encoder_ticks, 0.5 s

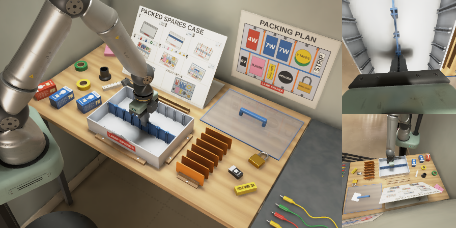R joints 10 32 3 123 -4 25 65, 458 -56 53, 0 0 -100, 93 36 0, 2. Torso joints 534. Base. Camera -4 -884 1016, 41 59 -70, 83 -56 1
2162,2414,2080,3444,2004,2335,2784,2,534,0,0,2048

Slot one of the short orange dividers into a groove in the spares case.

2162,2405,2081,3445,2006,2343,2783,16,534,0,0,2048
